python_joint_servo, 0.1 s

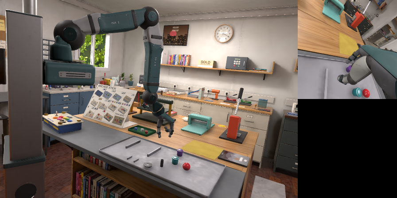R joints 13 63 115 -36 0, 530 -89 100, 0 0 -100, 98 -22 0, 28, tips 15 17 124, 15 77 126, 7 43 74. Torso joints 860. Base. Camera -138 -836 452, 58 80 -16, 82 -57 9
arm.servo_j([0.219, 1.107, 2.015, -0.626, 0.005])
arm.gripper.move(0.028)
arm.move_thumb(0.015, 0.017, 0.124)
arm.move_index(0.015, 0.077, 0.126)
arm.move_middle(0.007, 0.043, 0.074)
torso.move(0.860)
base.move(0.000, 0.000, 0.000)

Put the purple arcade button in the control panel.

arm.servo_j([0.301, 1.134, 1.897, -0.534, 0.002])
arm.move_thumb(0.015, 0.016, 0.125)
arm.move_index(0.015, 0.076, 0.126)
